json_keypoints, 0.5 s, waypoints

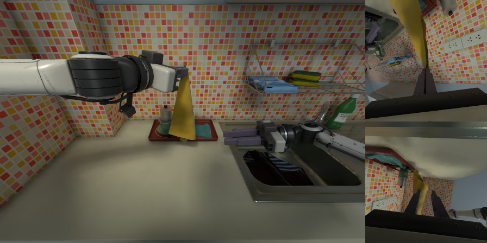R 554 -169 137, 17 96 -22, -98 17 0, 35. L 591 -1 372, 85 -52 -13, 53 84 14, 2. Base. Head 0 32. Camera 160 0 453, 85 0 -52, 0 -100 0
{"right": {"points": [534.0, -284.5, 163.7, 581.2, -174.1, 137.0, 527.5, -164.6, 136.9]}, "left": {"points": [489.3, 61.2, 387.4, 596.7, 8.3, 373.8, 585.1, -9.9, 370.7]}, "base": [0.0, 0.0, 0.000], "head": [0.001, 0.552]}

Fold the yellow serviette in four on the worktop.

{"right": {"points": [534.0, -284.6, 163.7, 581.2, -174.1, 136.9, 527.5, -164.7, 136.9]}, "left": {"points": [489.3, 61.3, 387.4, 596.9, 8.8, 373.9, 584.8, -10.3, 370.6]}, "base": [0.0, -0.1, 0.000]}
